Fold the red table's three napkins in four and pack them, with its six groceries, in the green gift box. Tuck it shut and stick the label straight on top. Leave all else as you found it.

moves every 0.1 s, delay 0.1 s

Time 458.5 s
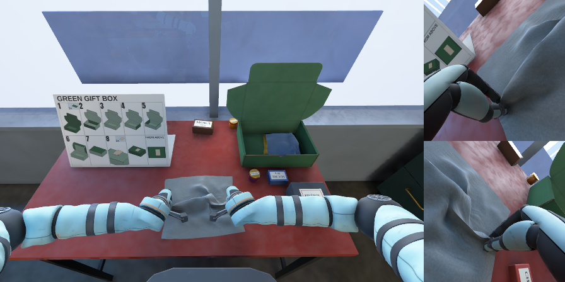C548 R517665323500600499500501600000t512537605i513549606m505538555e588601286 L461665321500600500513500401000t512471605i514459605m505462553e396598278 E500545

R503488498501500500500m500500498 L497487498501501500500
R502488498 L497487498501502500500
R502488498 L497488499500502500500
R502488498 L497489500500502500500
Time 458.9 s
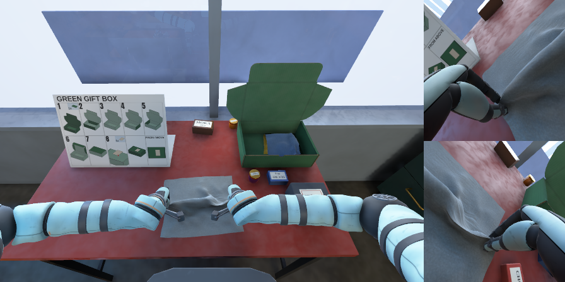C548 R518661323500600500500500600000t512537605i513549606m505538554e590600286 L460661320501600501510501401000t512471605i514459605m505462553e393594278 E500545

R503491499 L498491500
R502493499 L499492499
hold
R500498499
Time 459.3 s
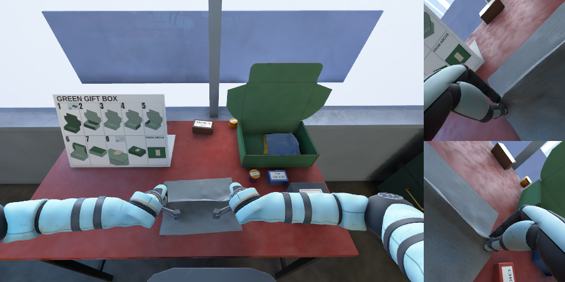C548 R518658322500600500500500600000t512537605i513549606m505538553e591599286 L459658321501600500508500400000t512471605i514459605m505462553e391592278 E500545

hold
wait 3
L500499500
R501499499
hold
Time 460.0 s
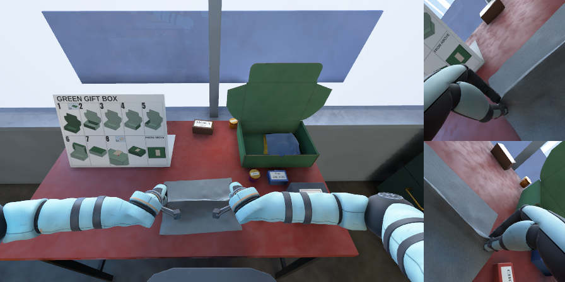C548 R518657322500600500500500600000t512537605i513549606m505538553e591599286 L459657321501600500508500400000t512471605i514459605m505462553e391592278 E500545

hold
hold
R500494499 L500494499500501500500
R500489499e501494504 L500489499
R499483498 L498483498500502500500
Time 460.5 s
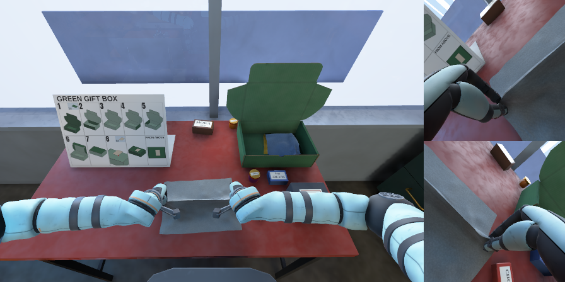C548 R518656322500600500500500600000t512537605i513549606m505538553e591599286 L459656321501600500507500400000t512471605i514459605m505462553e391591278 E500545

R499480497 L497479498500502501500
R498478497 L497478498500502501500
R497478497 L496478498500502500500e492484503
R497479496 L496479498500502500500
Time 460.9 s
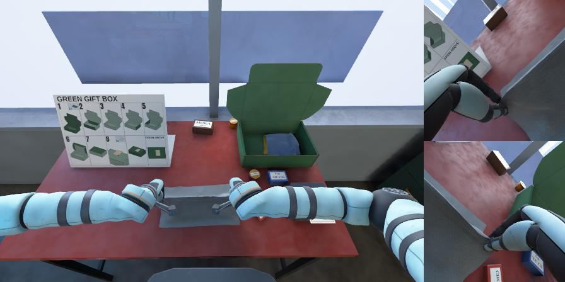C548 R518648322500600500500500600000t512537605i513549606m505538553e592597287 L457647320500600500505500400000t512471605i514459605m505462553e388587278 E500545

R497479495 L495479497500502500500
R496479494e497495506 L495479496
R495480492e495495507 L494480494500501500500
R494481491 L493481493
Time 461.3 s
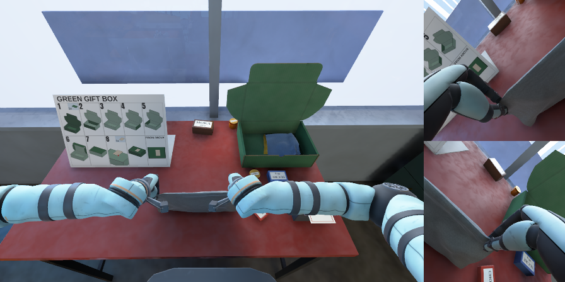C548 R516639320500600500500500600000t512537605i513549606m505538553e591595289 L455639319500600501502501400000t512471605i514459605m505462553e385580279 E500545

R493481491 L493481493500501500500
R493484491 L494484493
R496489493 L496489494
R498494496 L498494497
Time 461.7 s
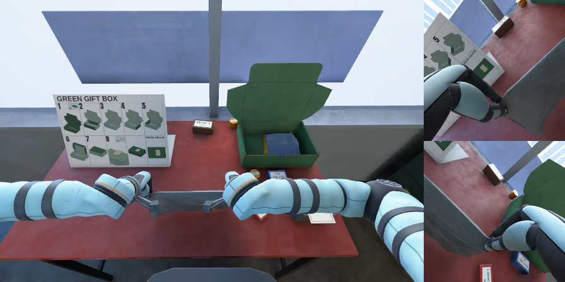C548 R513632316500600500499500600000t512537605i513549606m505538553e588595291 L452632316501600501501501400000t512471605i514459605m505462553e381574277 E500545

hold
hold
hold
hold
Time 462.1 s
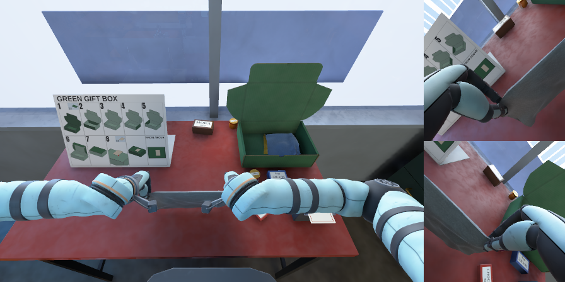C548 R513631316500600500500500600000t512537605i513549606m505538553e587595291 L452631316501600500501500400000t512471605i514459605m505462553e380573276 E500545

hold
hold
hold
hold
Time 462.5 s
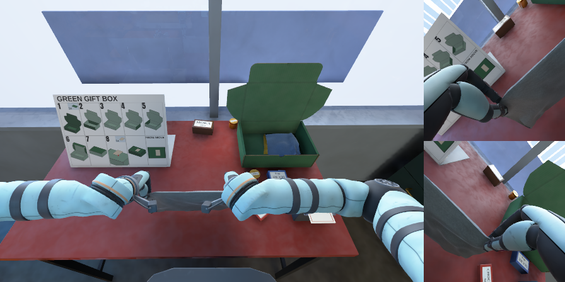C548 R513631316500600500500500600000t512537605i513549606m505538553e588595291 L452631316500600500501500400000t512471605i514459605m505462553e380573276 E500545

hold
R501503498 L500503499
R501508497 L500508499
R500512497 L501512499
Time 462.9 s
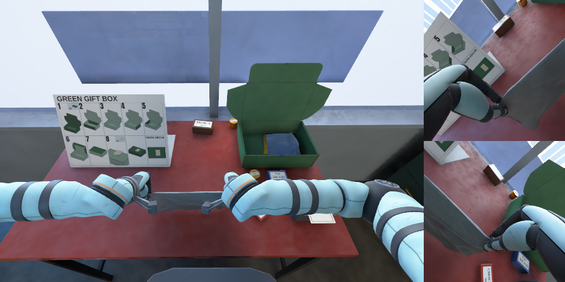C548 R513633316500600500500500600000t512537605i513549606m505538553e588595291 L452633316500600500501500400000t512471605i514459605m505462553e380574276 E500545

R500514498 L501513499
R501512501 L501512501
R501509504 L501509504
R501507508 L501506509
